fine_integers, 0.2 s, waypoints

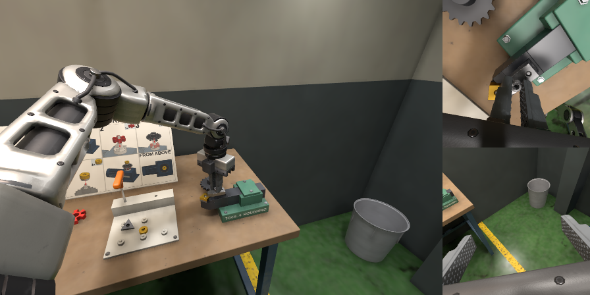R 165 -330 426, 85 23 -47, 32 -94 12, 110. L 502 361 109, 0 0 -100, 0 -100 0, 12. Base. Head 36 26. Camera 114 55 495, 72 53 -44, 59 -81 0
16517,-32998,42595,-25859,-5230,-15790,11000,50203,36094,10889,-31410,-38,-37,1185,0,0,0,6343,4589

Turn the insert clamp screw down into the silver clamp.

16480,-33014,42599,-25856,-5227,-15796,11000,50118,36039,10905,-30539,7367,-39,728,1,1,-5,6339,4590
